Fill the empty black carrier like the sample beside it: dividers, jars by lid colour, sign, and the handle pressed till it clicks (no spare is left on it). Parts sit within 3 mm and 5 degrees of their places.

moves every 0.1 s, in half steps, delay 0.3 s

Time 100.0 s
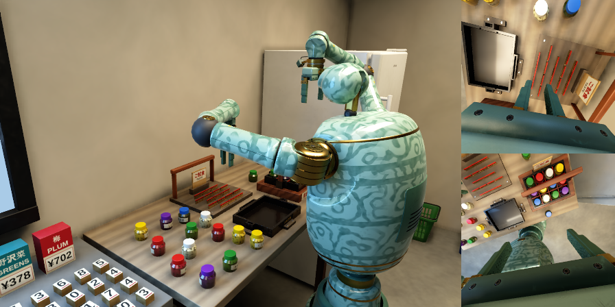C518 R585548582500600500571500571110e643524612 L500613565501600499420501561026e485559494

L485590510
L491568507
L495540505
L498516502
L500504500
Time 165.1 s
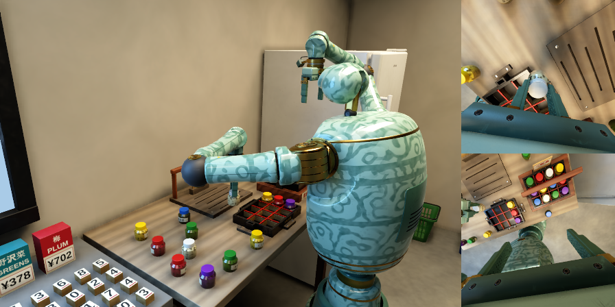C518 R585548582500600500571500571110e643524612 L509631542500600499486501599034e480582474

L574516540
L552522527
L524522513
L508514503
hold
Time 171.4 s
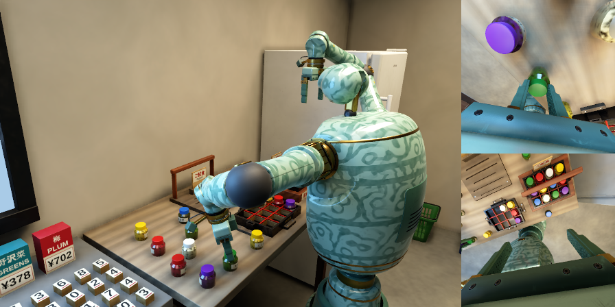C518 R585548582500600500571500571110e643524612 L504646464526597504486500599035e513561401

L522460586
L526480599
L527494603
L529498603
L532498600e430572607
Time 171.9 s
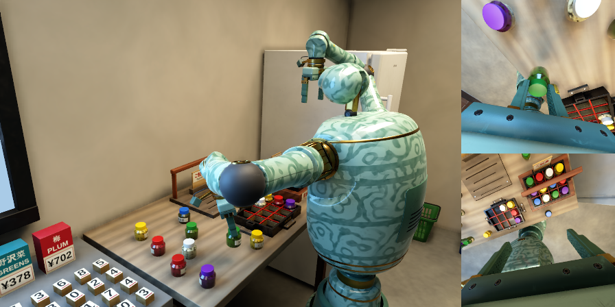C518 R585547582500600500571500571110e643524612 L507631476525597503486500599034e507563405

L540498599e440556618
L548500594
L561500586
L571498577
L580498569
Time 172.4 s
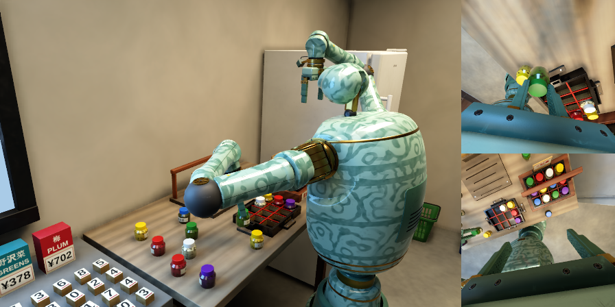C518 R585548582500600501571500571110e643524612 L516631504526597503486500599034e486583432

L586498565
L586500563
L585502561
L583508557e527520607
L572516550e533526590
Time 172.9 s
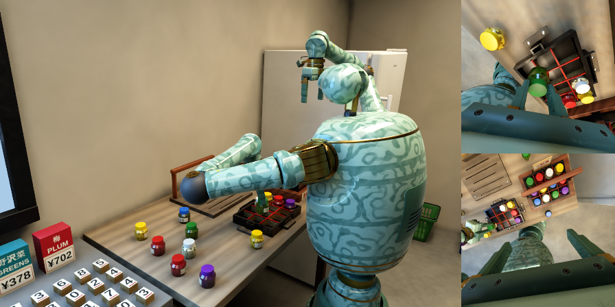C518 R585548582500600500571500571110e643524612 L535631525525597503486500599034e480591466

L547522532e526526553
L522524515
L509516505
hold
hold
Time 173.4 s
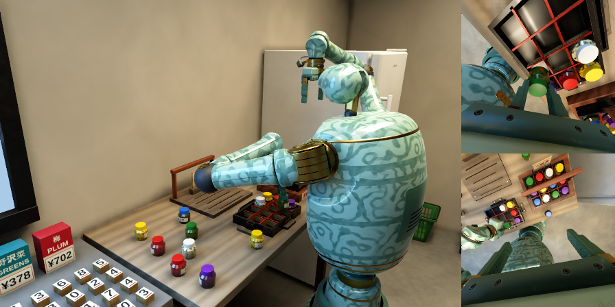C518 R585548582500600500571500571110e643524612 L555634539525597503486500599034e487595492

hold
L498506498
L498512498
L500516498
L502520498
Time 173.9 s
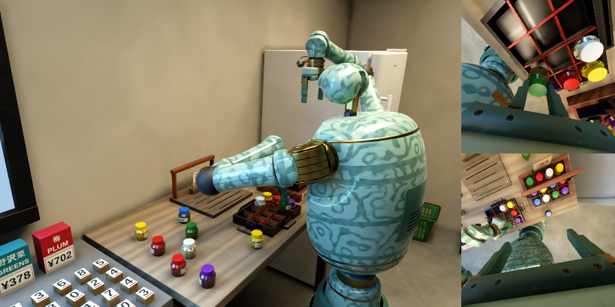C518 R585548582500600500571500571110e643524612 L556636540526597504486500599034e488598492

L500524498
L500528500
L500524500
L502518500
hold
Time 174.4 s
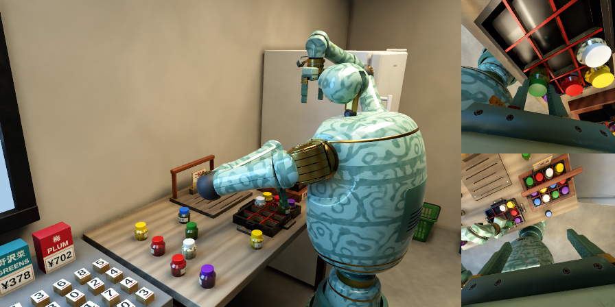C518 R585548582500600500571500571110e643524612 L556641540526597503486500599034e489601490

L500502498
hold
hold
L502500500498500502512
hold
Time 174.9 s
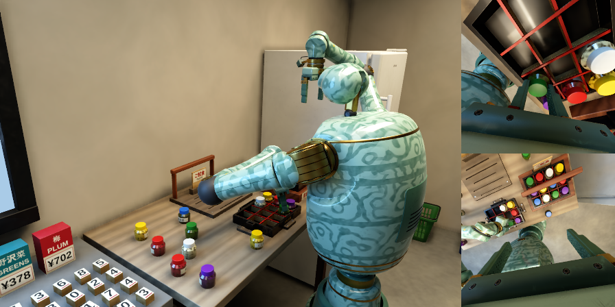C518 R585548582500600500571500571110e643524612 L556645540526597504486500599034e489604489

L500500500500500500500
hold
L500496498
L502484500
L498474498
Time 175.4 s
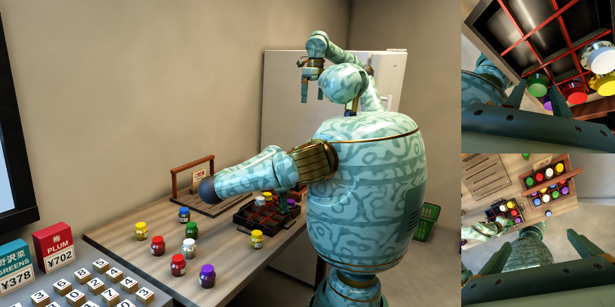C518 R585548582500600500571500571110e643524612 L556646540525597503486501599046e489604490

L478476487500500502500
L454482474501500504522e480482458
L432488463499500506500e476484433
L417496455499500506500
L408500452499500506500
